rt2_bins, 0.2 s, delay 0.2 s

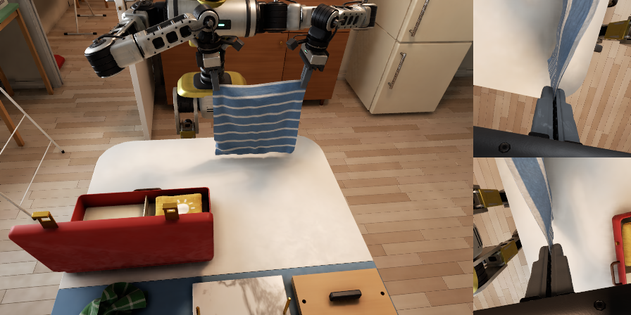R 290 -4 321, 1 12 -99, 100 0 1, 2. L 290 280 321, 1 -12 -99, -100 0 -1, 2. Base. Camera 1170 -54 841, -72 10 -68, 11 99 3

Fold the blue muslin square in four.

0 142 128 116 128 128 128 254 142 127 115 128 128 128 248 128 128 128
